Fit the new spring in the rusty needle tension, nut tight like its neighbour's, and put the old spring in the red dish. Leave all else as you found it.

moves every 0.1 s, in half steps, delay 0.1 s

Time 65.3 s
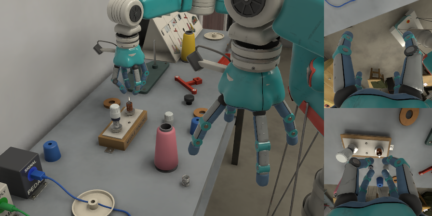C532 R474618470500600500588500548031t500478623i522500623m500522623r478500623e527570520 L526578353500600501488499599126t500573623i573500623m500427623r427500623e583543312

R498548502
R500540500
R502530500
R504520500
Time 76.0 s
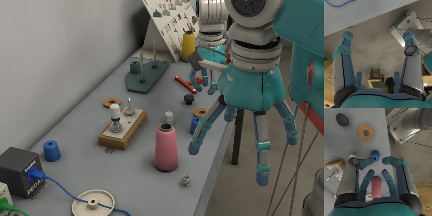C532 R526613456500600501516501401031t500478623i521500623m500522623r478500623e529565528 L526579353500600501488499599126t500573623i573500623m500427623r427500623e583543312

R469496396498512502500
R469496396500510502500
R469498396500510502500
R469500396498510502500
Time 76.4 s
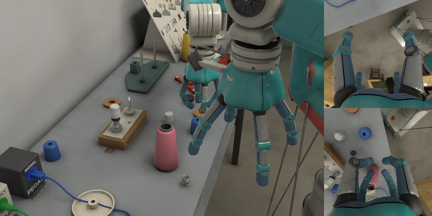C532 R519613434500600501508501400031t500478623i521500623m500522623r478500623e527566506 L526579353500600501488499599126t500573623i573500623m500427623r427500623e583543312

R469504398498512502500e513498394
R469514402498512502500e521504394 Le500498500
R471528410498512500500e525516398
R479542428498510500500
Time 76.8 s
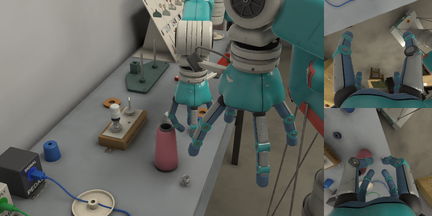C532 R512617413500600500500500400031t500478623i521500623m500522623r478500623e531567483 L526578353500600501488499599126t500573623i573500623m500427623r427500623e583543312

R485556450500510502500
R490550472500512502500
R496544488498512502500
R500524498
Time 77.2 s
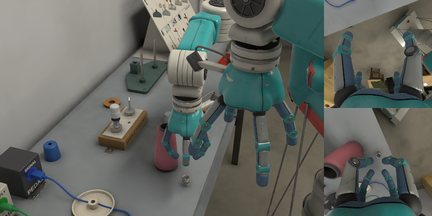C532 R510628405500600500491500400031t500478623i521500623m500522623r478500623e534574474 L527578353501600501488499599126t500573623i573500623m500427623r427500623e583544312

R502508500500502500500
hold
hold
R502512502
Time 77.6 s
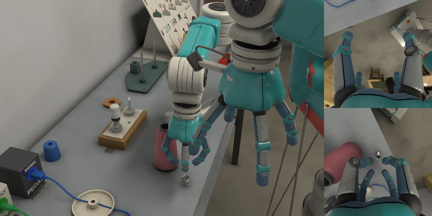C532 R510630405500600500491500400031t500478623i521500623m500522623r478500623e534574474 L526578353500600501488499599126t500573623i573500623m500427623r427500623e583544312

R504528502
R504540502
R502540500
R502536500
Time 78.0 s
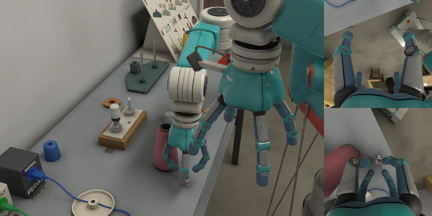C532 R510637406500600500491500400031t500478623i521500623m500522623r478500623e534579474 L526579353501600501488499599126t500573623i573500623m500427623r427500623e583544312

R502528500
R502522500
R502514500
R502506500
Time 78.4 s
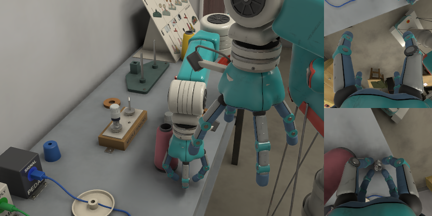C532 R510643405500600500490500400031t500478623i521500623m500522623r478500623e535582474 L526579353501600501488499599126t500573623i573500623m500427623r427500623e583544312

hold
hold
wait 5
Rt500504500i495500500m500495500r504500500
hold
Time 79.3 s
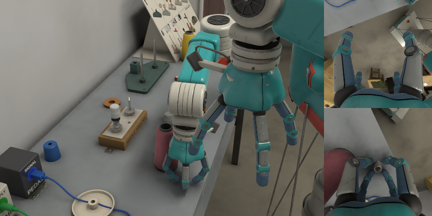C532 R510643405500600500491500400031t500478623i521500623m500522623r478500623e535582474 L526579353501600501488499599126t500573623i573500623m500427623r427500623e583544312

Rt500504500i495500500r504500500
Rt500504500i495500500m500495500r504500500
Rt500504500m500496500r504500500
Ri499500500m500498500r502500500
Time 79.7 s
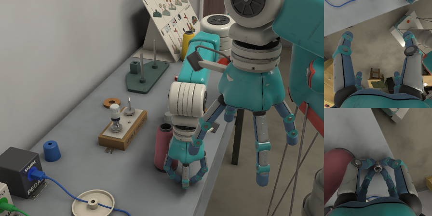C532 R510643405500600500491500400020t500483623i515500623m500516623r483500623e535582474 L526579353501600501488499599126t500573623i573500623m500427623r427500623e583544312

Rt500503499i494500497m500494498r505500498
Rt500507497i488500494m500489495r511500495
Rt500510495i483500491m500484491r516500492
Rt500510495i485500492
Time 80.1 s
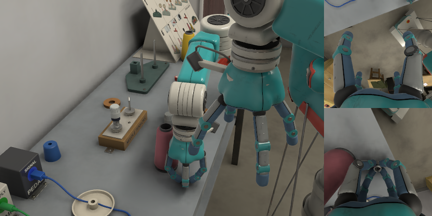C532 R510643406500600500491500400013t500486622i512500622m500513623r486500622e535582474 L526579353501600501488499599126t500573623i573500623m500427623r427500623e583544312

hold
R502496500m500487493
R502486500500494500500
R502466500500486500500e500476506
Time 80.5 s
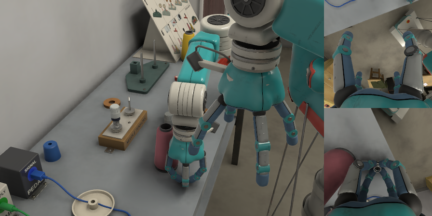C532 R510643405500600500491500400012t500487622i512500622m500512622r486500622e535582474 L526579353501600501488499599126t500573623i573500623m500427623r427500623e583544312

R502442502500480500500
R502418500500476500500
R500402500500476500500
R500392500500476500500
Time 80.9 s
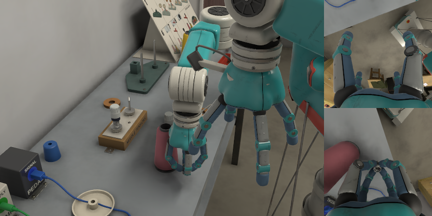C532 R510630405500600500506500400012t500487622i512500622m500512622r487500622e534573474 L526579353501600501488499599126t500573623i573500623m500427623r427500623e583543311

R500400504500476500500
R498416510500478500500
R488438524500478500500e496464520 Le500500500
R474456544500476500500
